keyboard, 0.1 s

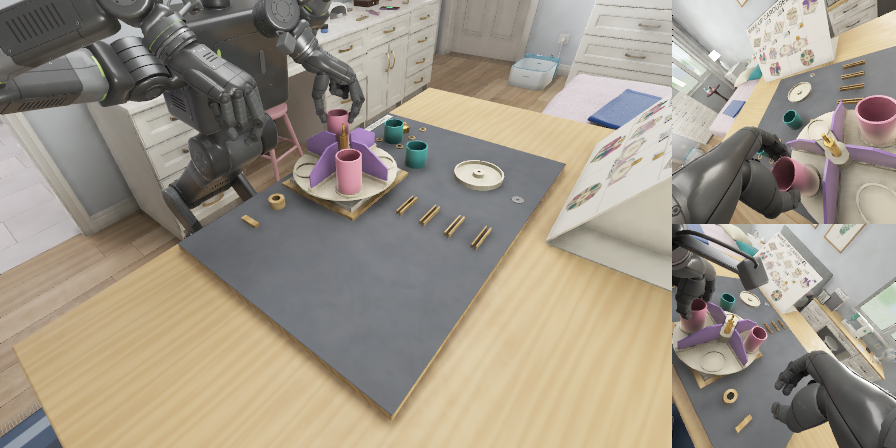R -165 263 531, 0 100 0, 96 0 -28, 15, tips 15 32 124, 24 62 125, 7 62 126, -10 41 66, -21 39 59. L -12 332 732, 0 100 -1, -100 0 -7, 40, tips 15 -17 124, 23 -72 126, 6 -72 126, -10 -42 56, -22 -42 51. Base. Camera 1341, -3 66 75, 100 5 0

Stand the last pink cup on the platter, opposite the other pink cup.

L> d1 f1 x14
